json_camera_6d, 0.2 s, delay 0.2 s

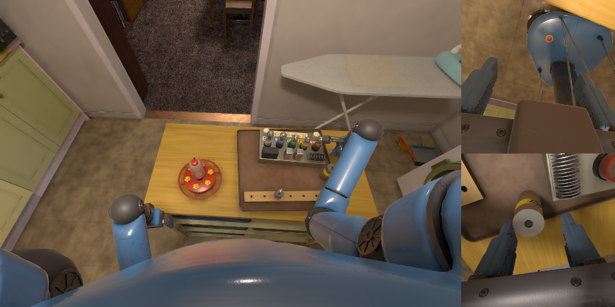R 426 32 795, 2 46 89, 12 -88 45, 55. L -261 252 685, 0 50 86, 100 -8 5, 94. Base. Camera 836, 0 -50 -86
{"right": {"position": [0.426, 0.032, 0.795], "rotation": [-0.993, -0.094, 0.076, 0.118, -0.884, 0.453], "gripper": 0.055}, "left": {"position": [-0.261, 0.252, 0.685], "rotation": [-0.098, -0.860, 0.501, 0.995, -0.084, 0.050], "gripper": 0.094}, "base": [0.000, 0.000, 0.000]}

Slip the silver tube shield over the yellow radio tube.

{"right": {"position": [0.428, 0.050, 0.799], "rotation": [-1.000, 0.024, 0.008, -0.017, -0.874, 0.485], "gripper": 0.055}, "left": {"position": [-0.261, 0.252, 0.685], "rotation": [-0.098, -0.859, 0.502, 0.995, -0.084, 0.050], "gripper": 0.094}, "base": [0.000, 0.000, 0.000]}
